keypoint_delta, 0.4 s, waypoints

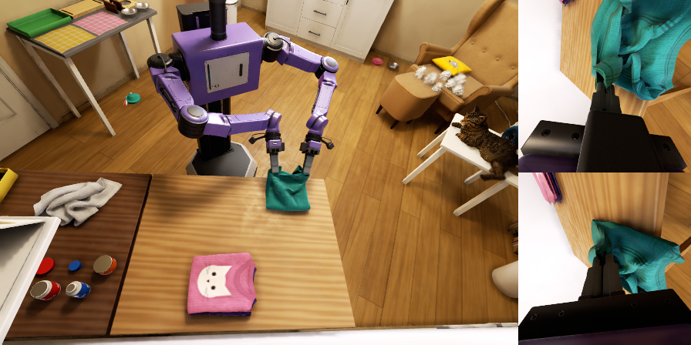R 143 796 559, 12 58 -80, -2 81 58, 6. L 278 794 563, -17 57 -80, -2 81 58, 3. Base. Camera 883, 8 82 56, 100 -10 0

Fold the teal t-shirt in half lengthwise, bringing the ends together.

R498561541497468484497464473 L501559540493464476493468487 B500500500
